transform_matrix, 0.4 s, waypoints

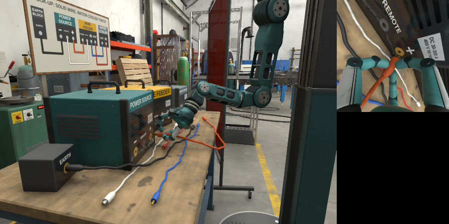R 483 200 63, 74 1 -67, 34 -86 37, 18, tips 0 -19 136, 13 7 135, -16 9 136. Base. Camera 233 1003 344, 26 -94 -22, -96 -27 -1
matrix: 0.575 0.344 0.742 0.483 0.507 -0.862 0.006 0.200 0.642 0.373 -0.670 0.063; gripper: 0.018; thumb: 0.000 -0.019 0.136; index: 0.013 0.007 0.135; middle: -0.016 0.009 0.136
base: 0.000 0.000 0.000

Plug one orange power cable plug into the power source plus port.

matrix: 0.573 0.345 0.743 0.488 0.509 -0.861 0.008 0.201 0.643 0.374 -0.669 0.050; gripper: 0.002; thumb: 0.000 -0.013 0.132; index: 0.014 0.007 0.136; middle: -0.009 0.001 0.129
